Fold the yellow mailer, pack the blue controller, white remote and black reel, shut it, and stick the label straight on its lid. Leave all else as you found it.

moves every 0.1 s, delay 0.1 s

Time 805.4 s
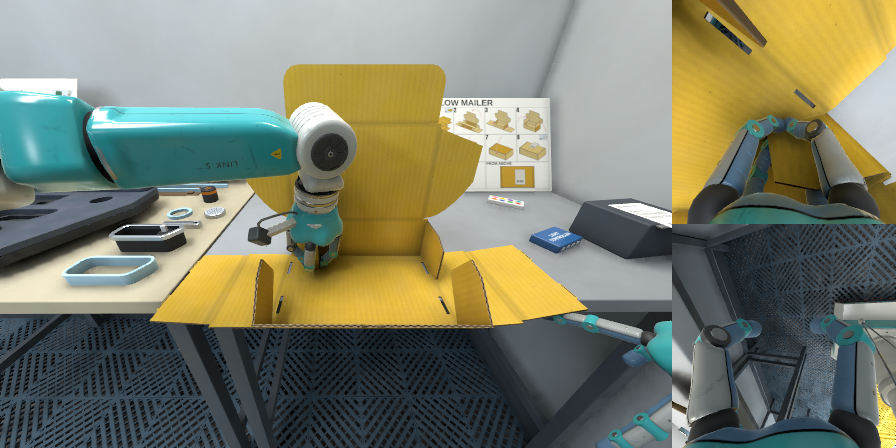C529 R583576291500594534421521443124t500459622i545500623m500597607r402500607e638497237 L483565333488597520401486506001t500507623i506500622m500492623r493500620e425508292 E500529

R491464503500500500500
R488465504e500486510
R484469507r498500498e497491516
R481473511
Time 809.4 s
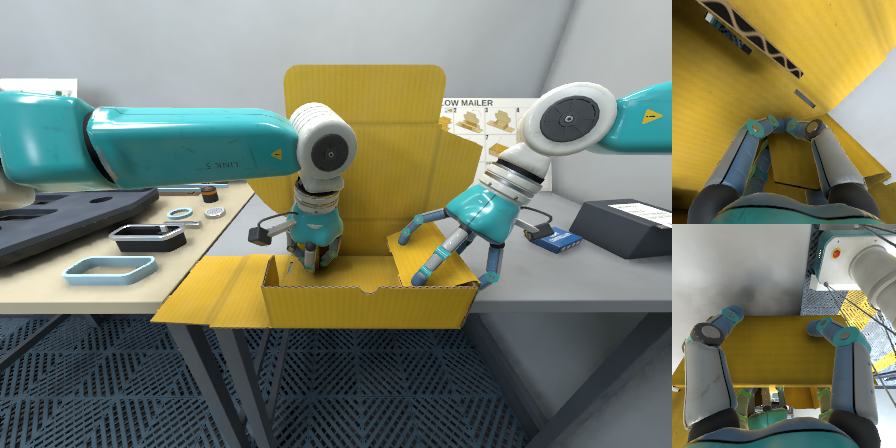C529 R533557320462593501433474430108t500441624i535500622m500562625r438500623e612498278 L483565333488597520401486506001t500507623i506500622m500492623r493500620e425508292 E500529

R502501501500500495500t500505500i493500499m500490500r510500501
R502500502500500496500t500504500i494500499m500492500r509500501
R502500502500500495500t500504500i494500499m500493500r509500500
R502500501500500493500
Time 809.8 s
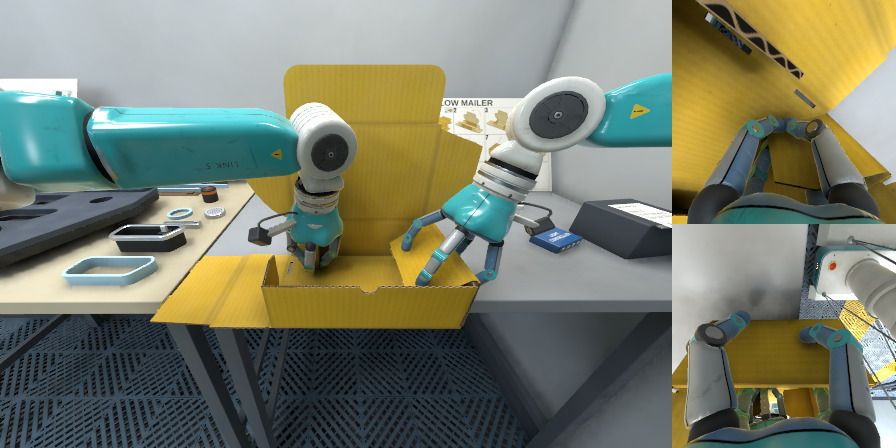C529 R534557320468595501432478430096t500446624i530500622m500556625r444500624e610497279 L483565333488597520401486506001t500507623i506500622m500492623r493500620e425508292 E500529

R502500501500500492500t500505499i493500499m500492499r510500499
R502501501499500492500t500505499i493500499m500491499r510500499
R502501501500500492500t500505499i493500499m500491499r510500499
R502500502502500493500t500505499i493500499m500492499r510500499
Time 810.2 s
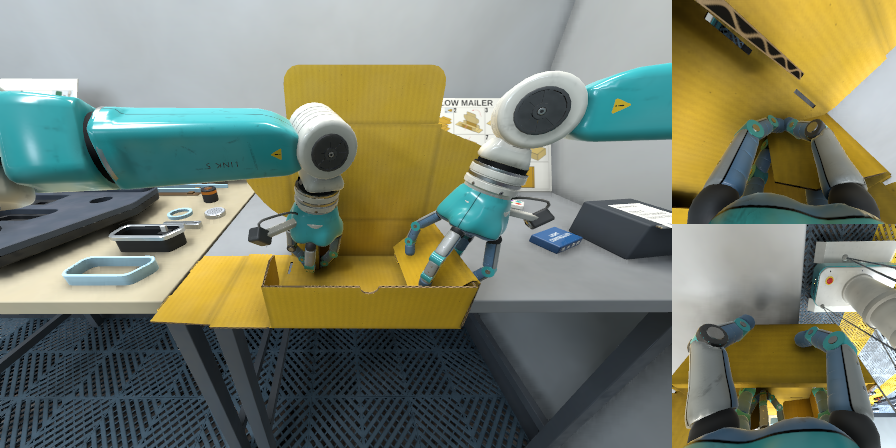C529 R535557320481598501430487430084t500452623i523500621m500550624r450500623e607495283 L483565333488597520401486506001t500507623i506500622m500492623r493500620e425508292 E500529

R501499503504500495500t500506499i493500499m500491499r511500499
R501499503506501497500r509500500
R501500503506501497500
R501501504506501497500t500502500i494500498m500493500r506500500
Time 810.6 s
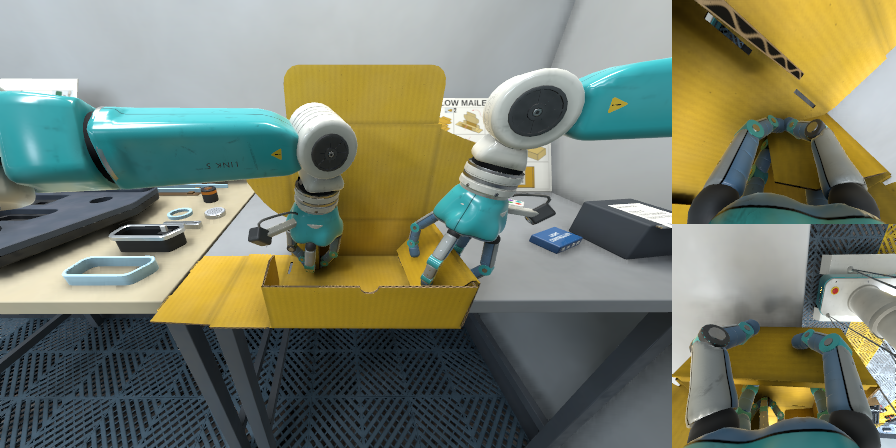C529 R535557320486599508429495430074t500458622i520500621m500546623r457500623e606494284 L483565333488597520401486506001t500507623i506500622m500492623r493500620e425508292 E500529

R501500504506500497500t500508500i489500497m500487499r512500499
R501500503506500497500t500509499i487500496m500486498r512500498
R500500503506501497500t500510499i485500496m500485498r513500498
R500500504506501498500t500508498i485500494m500486497r512500497
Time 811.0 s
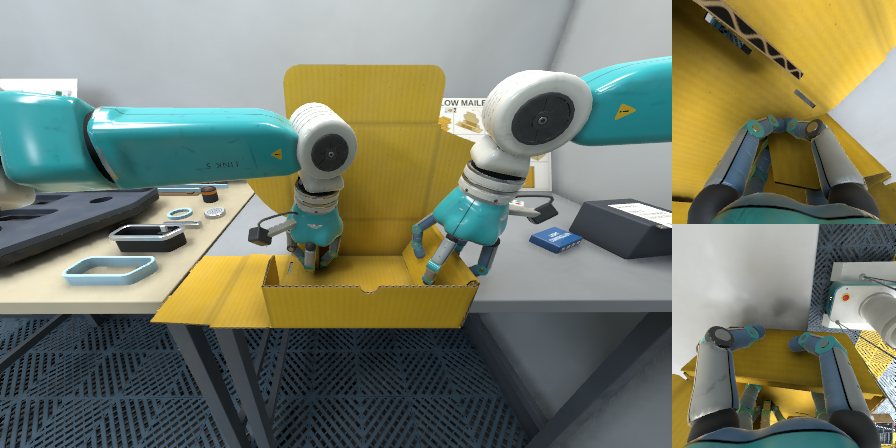C529 R536557321492598517428506431056t500467622i515500621m500536622r467500622e606494284 L483565333488597520401486506001t500507623i506500622m500492623r493500620e425508292 E500529

R499500504506500498500t500506498i484500493m500488497r511500497
R499500504506500497500t500504499i484500492m500489497r510500497
R498499504506501497500t500503500i484500492m500491498
R499500505506501497500t500503500i483500491m500490498r509500497
